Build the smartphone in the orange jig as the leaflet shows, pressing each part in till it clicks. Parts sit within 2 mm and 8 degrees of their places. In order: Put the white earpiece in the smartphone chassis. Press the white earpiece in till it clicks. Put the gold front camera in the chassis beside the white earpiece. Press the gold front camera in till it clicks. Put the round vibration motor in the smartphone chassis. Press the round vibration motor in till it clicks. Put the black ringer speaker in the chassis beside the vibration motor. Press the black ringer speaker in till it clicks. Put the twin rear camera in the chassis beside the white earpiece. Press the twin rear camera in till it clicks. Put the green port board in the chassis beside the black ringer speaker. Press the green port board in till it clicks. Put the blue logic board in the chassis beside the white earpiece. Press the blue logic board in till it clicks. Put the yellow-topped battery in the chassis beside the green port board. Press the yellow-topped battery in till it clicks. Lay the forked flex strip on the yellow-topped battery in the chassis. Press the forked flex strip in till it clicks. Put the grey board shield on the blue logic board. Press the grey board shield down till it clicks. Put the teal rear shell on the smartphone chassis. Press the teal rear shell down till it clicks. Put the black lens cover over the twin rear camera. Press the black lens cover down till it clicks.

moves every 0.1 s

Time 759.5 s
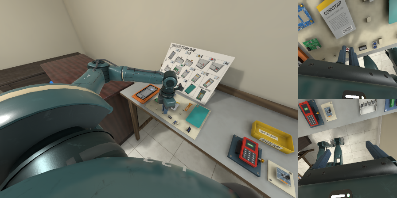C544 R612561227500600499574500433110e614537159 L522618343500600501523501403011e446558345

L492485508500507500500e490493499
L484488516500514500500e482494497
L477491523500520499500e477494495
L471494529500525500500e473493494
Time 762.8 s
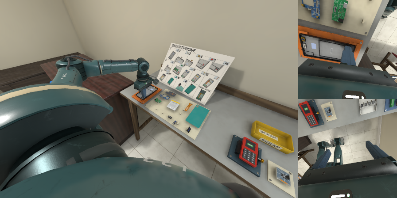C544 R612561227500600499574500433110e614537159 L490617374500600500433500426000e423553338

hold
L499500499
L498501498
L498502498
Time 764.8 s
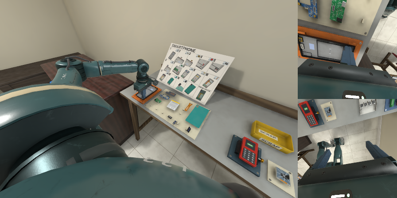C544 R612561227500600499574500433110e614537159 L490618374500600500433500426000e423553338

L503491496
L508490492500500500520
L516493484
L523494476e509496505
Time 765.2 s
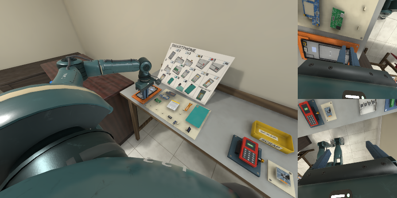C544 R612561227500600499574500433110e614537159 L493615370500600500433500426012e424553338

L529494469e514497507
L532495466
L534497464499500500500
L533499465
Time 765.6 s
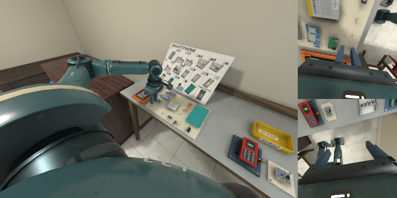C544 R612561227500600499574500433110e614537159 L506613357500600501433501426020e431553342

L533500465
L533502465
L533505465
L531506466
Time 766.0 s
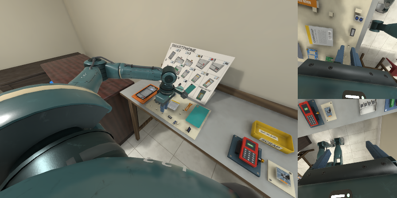C544 R612561227500600499574500433110e614537159 L520613342500600501433501426020e444556345

L525506472
L519505480e523503502
L510503489e513500501
Le504500500
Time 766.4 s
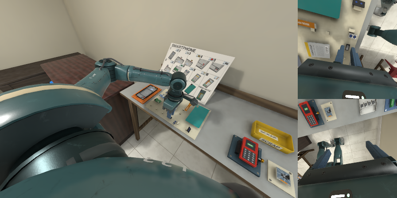C544 R612561227500600499575500433110e614537159 L528615333500600501433501426020e453558346

L500500500499499500500
hold
L500500500500500500500
L500501500
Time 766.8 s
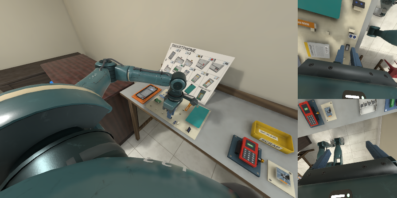C544 R612561227500600499575500433110e614537159 L528616333500600500433500425020e453558346

L500505500
L500509500
L500508500
L500505501
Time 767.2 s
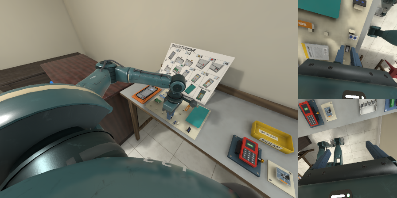C544 R612561227500600499574500433110e614537159 L528618333500600500433500425020e453559346

hold
hold
L500500500501500500489
hold
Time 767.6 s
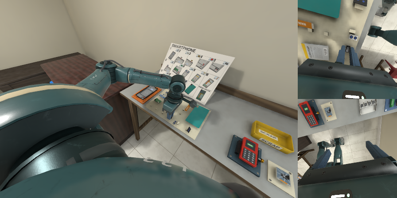C544 R612561227500600499574500433110e614537159 L528619333500600501433501425012e453559346

hold
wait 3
L500494500
L499488500
L496488503
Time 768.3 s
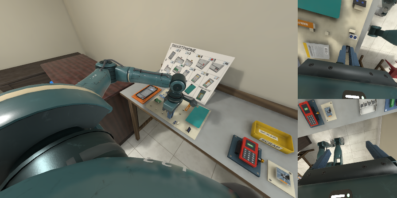C544 R612561227500600499574500433110e614537159 L528616333500600501433501426011e453558346

L492492508
L484494516
L476494523
L470495528
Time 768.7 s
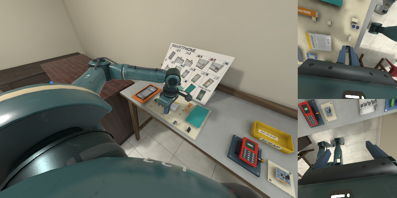C544 R612561227500600499575500433110e614537159 L522613339500600501433501425011e446556345

L467496531
L466497533e467491492
L465498534e469490491
L465500534
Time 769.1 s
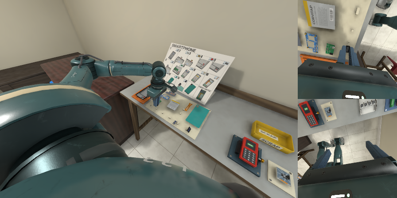C544 R612561227500600499574500433110e614537159 L508612353500600501433501426011e432553342

L465503534500501500500
L465505533
L467506532
L472506527
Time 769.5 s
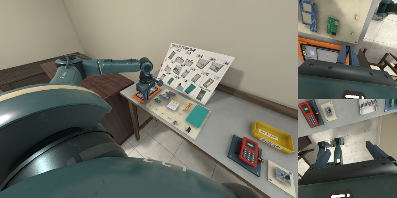C544 R612561227500600499574500433110e614537159 L493613366500600500433500426011e423552338

L480505519
L489502510
L496501504
hold
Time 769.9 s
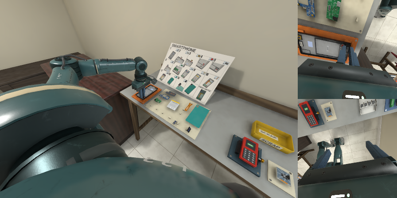C544 R612561227500600499574500433110e614537159 L488615371500600500433500426011e420552336

hold
hold
hold
L501503500
L501506500
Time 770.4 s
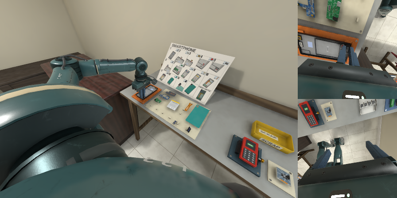C544 R612561227500600499574500433110e614537159 L488616371500600500433500426011e420552337

L500506500
L500504500
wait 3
L500500500500500500503
hold
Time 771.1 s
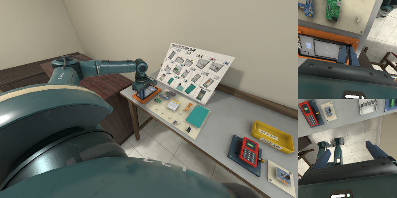C544 R612561227500600499575500433110e614537159 L488617371500600500433500426011e421552337

hold
hold
hold
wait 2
L500499500
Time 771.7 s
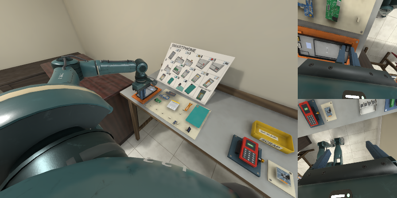C544 R612561227500600499574500433110e614537159 L488617371500600500433500426014e421552337

L500498500500500500486
hold
hold
hold
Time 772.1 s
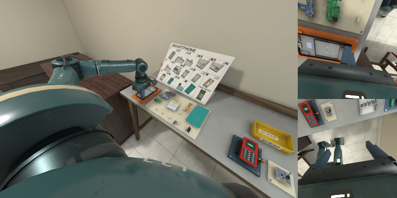C544 R612561227500600499574500433110e614537159 L488616371500600500433500426000e421552337

hold
L501501501
L503501503
hold
L501501501
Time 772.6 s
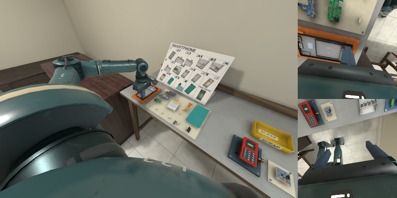C544 R612561227500600499574500433110e614537159 L489617372500600500433500426000e421552337

L500502500
L500503500
hold
L500501500
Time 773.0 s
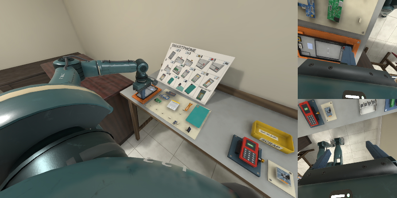C544 R612561227500600499575500433110e614537159 L489617372500600500433500426000e422553337

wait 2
L500504500
L500508500
L500510500
L500511500
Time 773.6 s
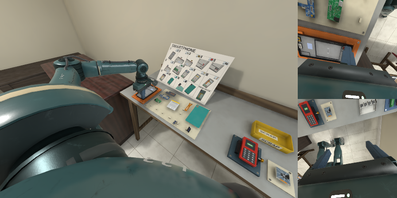C544 R612561227500600500574500433110e614537160 L489618373500600501433501426000e422553338

hold
hold
L500502500
L500494499
L504490496
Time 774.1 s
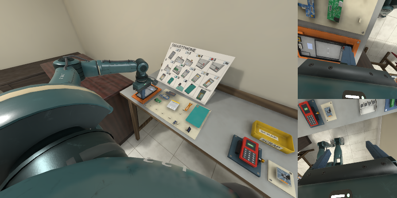C544 R612561227500600499575500433110e614537159 L489616372500600500433500426000e422553337

L509490490500500499533
L519493481
L527495472
L534495465e518499509
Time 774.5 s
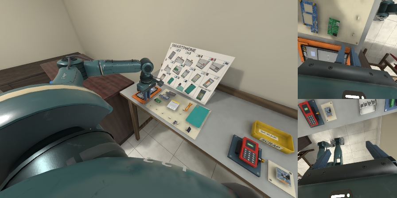C544 R612561227500600499574500433110e614537159 L497613363500600500433501426021e424553338

L537495461
L538496461499500500500
L538499460
L538501460499501501500
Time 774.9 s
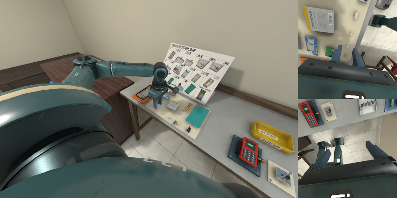C544 R612561227500600499574500433110e614537159 L513612347500600500433500426033e435554343

L538503460
L538505460e543507507
L536506462e541504505
L531506468e538505502
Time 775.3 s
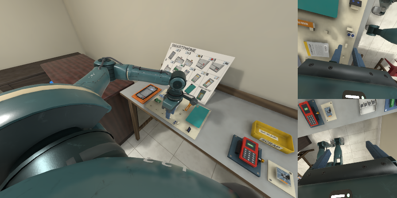C544 R612561227500600499575500433110e614537159 L527614333499600500432500427033e452557346

L523505477
L512503487
hold
hold
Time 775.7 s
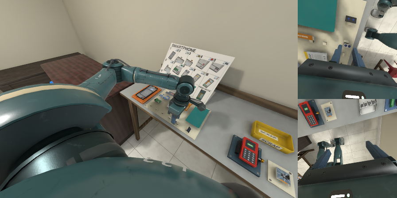C544 R612561227500600499575500433110e614537159 L533615326500600500432500427033e460558346

hold
L500508500500502500500
L500515500
L499514501
